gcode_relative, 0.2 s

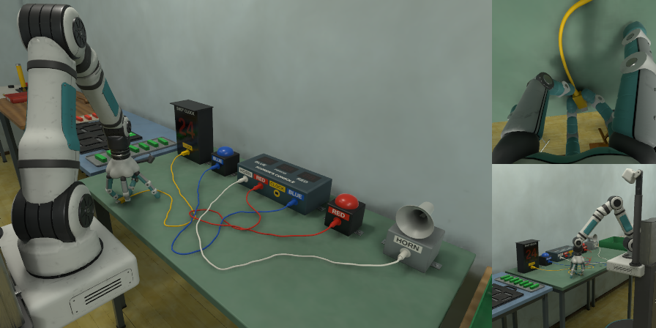R 347 331 12, -1 0 -100, -89 -45 1, 17, tips 0 -12 138, 101 -33 139, 15 13 142, -14 12 141, -101 -33 138. Base. Camera -67 -647 582, 65 64 -41, 70 -71 2

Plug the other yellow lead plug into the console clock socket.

G91 G1 X0.0 Y0.2 Z0.3 A0.0 B0.0 C0.0 S1.1
M100 (thumb) 0.0 1.7 -0.6
M100 (index) -4.3 1.2 2.7
M100 (middle) -1.6 -1.8 0.1
M100 (ring) 1.0 -1.6 0.3
M100 (little) 4.2 1.2 2.7
